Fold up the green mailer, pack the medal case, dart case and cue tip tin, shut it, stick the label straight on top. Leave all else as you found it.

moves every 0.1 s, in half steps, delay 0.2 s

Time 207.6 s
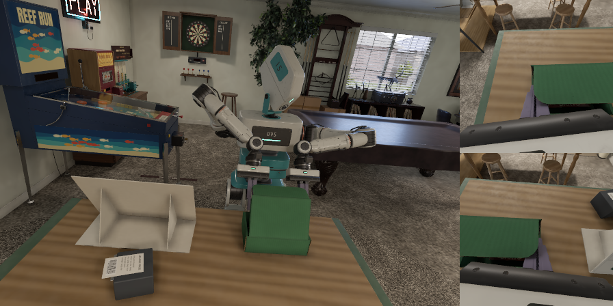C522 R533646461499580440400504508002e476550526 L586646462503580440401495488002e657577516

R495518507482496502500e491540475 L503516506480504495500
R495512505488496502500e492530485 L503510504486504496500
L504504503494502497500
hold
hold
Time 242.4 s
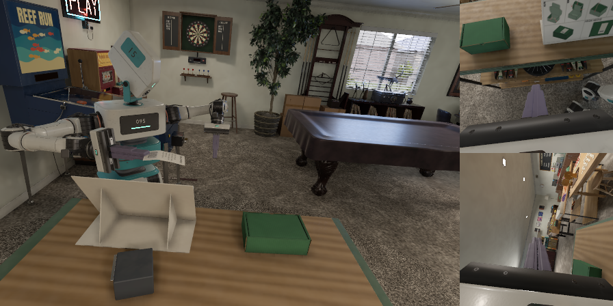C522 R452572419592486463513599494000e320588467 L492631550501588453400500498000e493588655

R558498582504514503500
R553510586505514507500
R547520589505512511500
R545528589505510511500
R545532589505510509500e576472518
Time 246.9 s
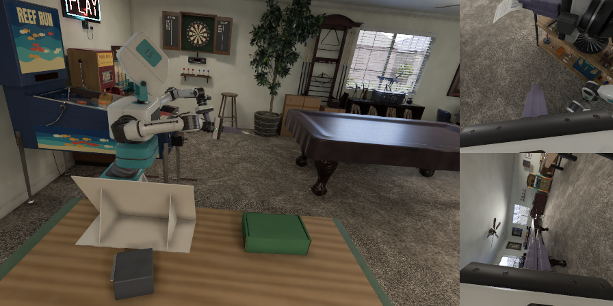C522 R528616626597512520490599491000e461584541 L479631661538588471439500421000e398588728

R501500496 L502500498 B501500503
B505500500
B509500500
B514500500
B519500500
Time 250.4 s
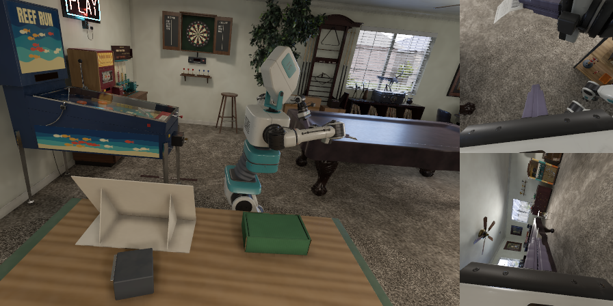C522 R711616649596512524490599490000e647584562 L661631683539588473443500418000e576588746

B561500500
B558500500
B555500500
B553500501
B549500501
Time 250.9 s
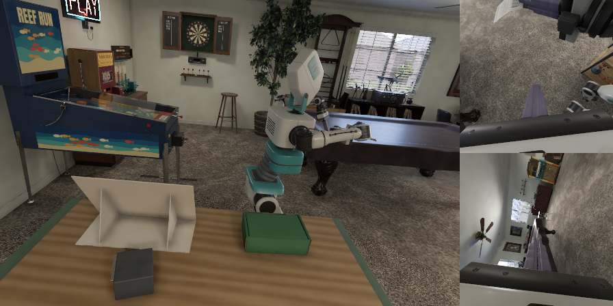C522 R745616653596512524490599490000e682584565 L695631686539588473443500418000e611588749

B545500500
B542500500
B538500500
B534500500
B529500500
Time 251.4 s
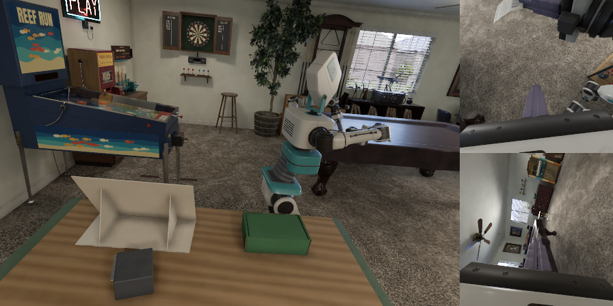C522 R773616656596512524491599490000e713584568 L724631689539588473443500418000e641588752

B525500500
B521500500
B517500500
B512500500
B507500500
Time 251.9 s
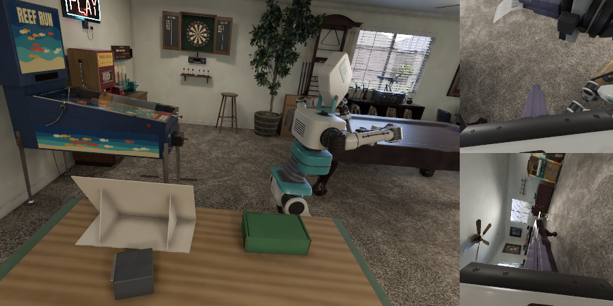C522 R788616657596512524490599490000e726584569 L738631690539588473443500418000e654588753

hold
B500500498
B500500494
B500500488
B500500483
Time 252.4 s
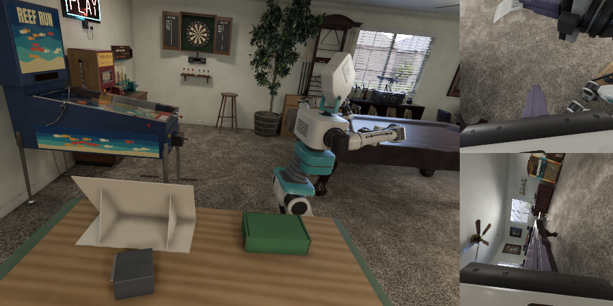C522 R790616657596512524491599490000e727584569 L740631690539588473443500418000e656588753

B500500479
L500500498 B500500475
B500500470
R500500498500502500500 B500500465
B500500460
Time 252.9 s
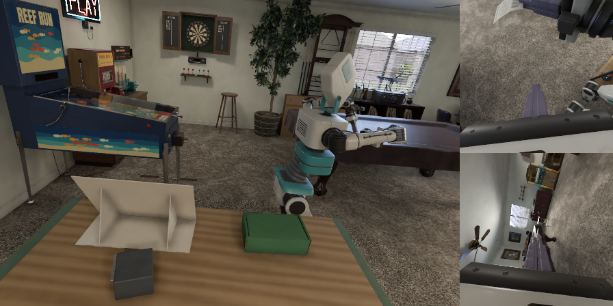C522 R793616644598512516490599491000e722584561 L746631681536588470436500423000e669588750

B500500456
B500500453
R500500498 B500500449
L500500498 B500501445
B500501441
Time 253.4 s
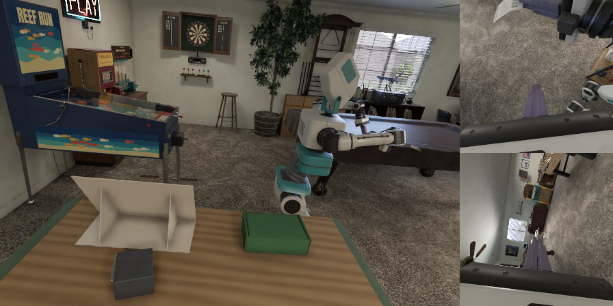C522 R795616621599512501489599493000e714584550 L754631664532588465426500433000e686588745

B500500437
B500499434
B500500432
B500500429
R500500500 B500500426
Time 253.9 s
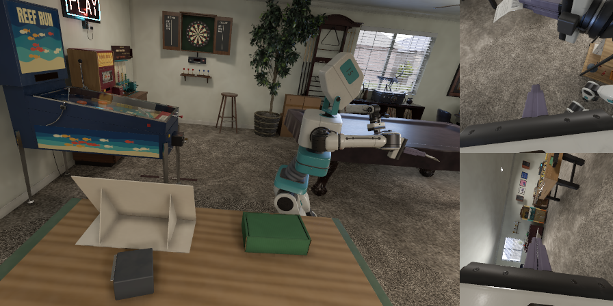C522 R792616583597512478487599496000e697584533 L762631635523588459412500452000e715588729

B500500424
L500498498 B500500422
B500500420
B500500418
B500500417
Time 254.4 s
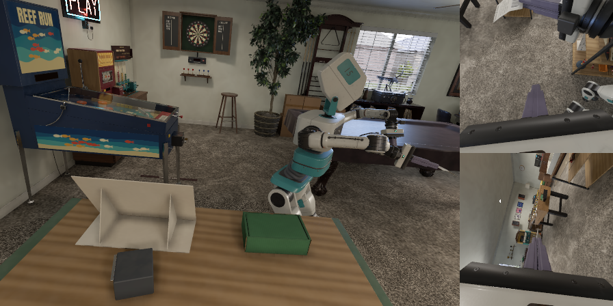C522 R776616540587512452487599499000e670584519 L762631598510588454402500478000e743588701

B500500416
B500500415
B500500414
B500500414
B500500415
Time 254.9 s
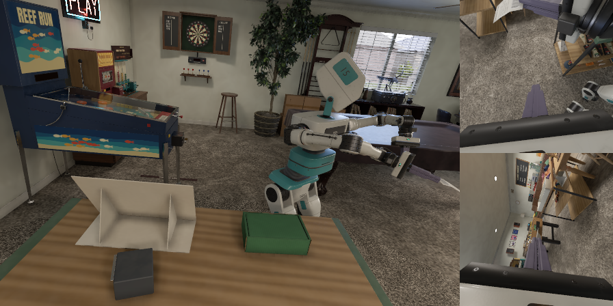C522 R744616499567512427487599504000e637584512 L749631558495588453401500510000e764588662

B500500415
B500500415
B500500416
B500500418
B500500419
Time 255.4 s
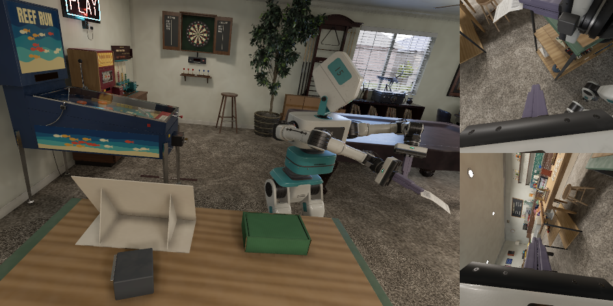C522 R700616469540512409489599508000e603584517 L724631524480588458409500542000e772588618

B500500420
B500500422
B500500425
B500500427
B500500430
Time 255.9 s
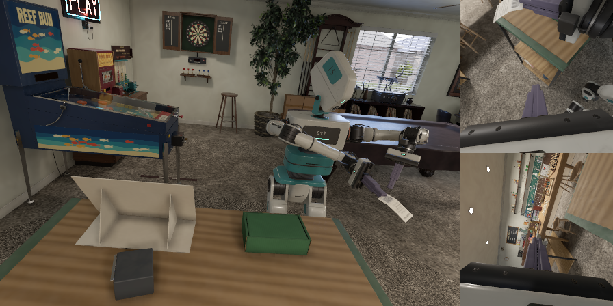C522 R652616456510512401492599511000e574584531 L691631501468588466427500568000e765588575

B500500433
B500500435
B500500438
B500500442
L502500500 B500500446
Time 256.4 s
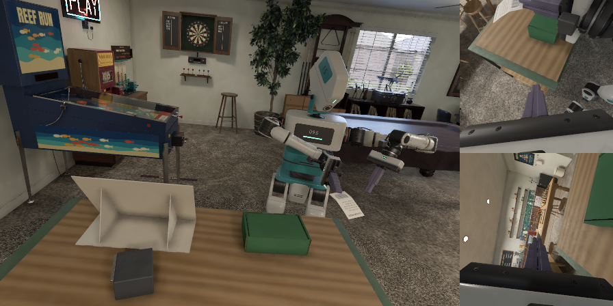C522 R609616457484512402495599513000e553584550 L659631490460588475447500585000e750588542

B500500450
B500500454
R502500498 B500500458
B500500462
R502500500 B500500467
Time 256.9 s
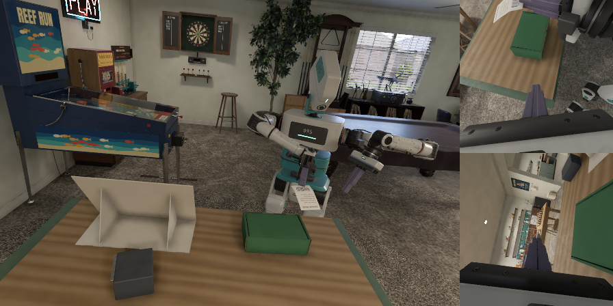C522 R577616466464512407498599513000e541584567 L632631487456588484465500594000e732588520

B500500471
L502500500 B500500476
B500500480
B500500485
R502500498 B500500490
